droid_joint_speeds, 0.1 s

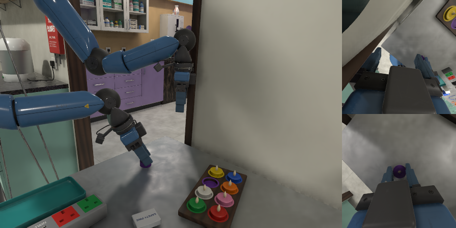R joints -35 6 86 -8 -63 16, 506 52 830, 47 18 -87, 36 -93 0, 37. L joints -1 30 82 0 -112 1, 600 206 972, 0 0 -100, 0 -100 0, 94. Torso joints 742. Camera 651 -564 1197, -11 94 -32, 99 12 4

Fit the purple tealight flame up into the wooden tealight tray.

[0.04, 0.01, 0.30, 0.04, -0.30, -0.09, 0.72, 0.00, 0.00, 0.00, 0.00, 0.00, 0.00, 0.00, 0.000]
